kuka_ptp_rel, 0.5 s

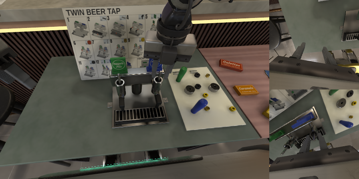R joints 116 38 -105 123 -71 81 -84, 337 -112 176, 0 0 -100, -27 -96 0, 27. L joints 96 72 -74 128 -75 106 -142, 321 274 210, 0 0 -100, -34 -94 0, 59. Torso joints 331. Base. Head -6 55. Camera 112 -8 427, 57 -6 -82, -10 -99 0

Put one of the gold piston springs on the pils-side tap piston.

R: PTP_REL {A1 5.19, A2 4.39, A3 3.37, A4 -0.41, A5 6.44, A6 5.86, A7 -0.93}
L: PTP_REL {A1 -0.08, A2 -0.10, A3 -0.08, A4 0.09, A5 -0.12, A6 -0.09, A7 0.15}
SET_torso({t1 1.1})
